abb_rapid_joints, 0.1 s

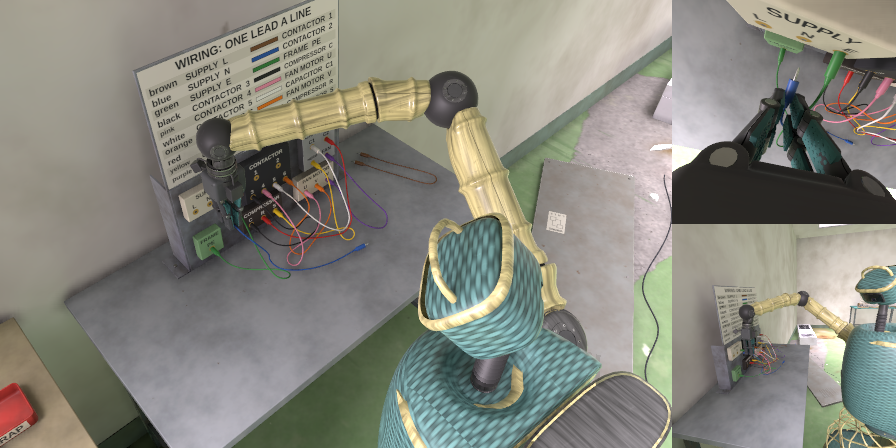R joints 127 15 68 89 -56 -80 60, 730 92 223, 5 1 -100, 8 -100 0, 10. Torso joints 458. Base. Camera -189 483 1193, 55 -42 -72, -61 -79 0
MoveAbsJ [126.8,15.5,68.4,89.5,-56.5,-80.5,60.1], vmax, fine, tool0;
g_MoveTo 10.4;
Set_torso [457.6];
Set_base [0.0,0.0,0.0];

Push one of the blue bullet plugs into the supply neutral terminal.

MoveAbsJ [125.8,15.0,68.7,87.9,-57.6,-80.4,59.6], vmax, fine, tool0;
g_MoveTo 0.0;
Set_torso [458.9];
Set_base [-0.1,0.0,0.0];
